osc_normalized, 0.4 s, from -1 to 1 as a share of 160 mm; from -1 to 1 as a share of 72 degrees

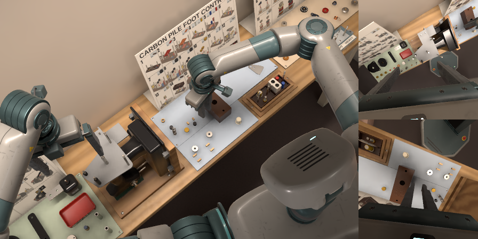R 525 49 78, 0 -1 -100, -54 84 0, 25. L 361 451 399, 0 0 -100, 0 -100 0, 128. Base. Camera -54 238 1260, 44 -7 -90, -33 -94 -9

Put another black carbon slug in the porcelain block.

[-0.017, 0.127, -0.170, 0.000, 0.002, -0.085, 0.61, 0.000, 0.000, 0.000, 0.000, 0.000, 0.000, -1.00, 0.000, 0.000, 0.000]
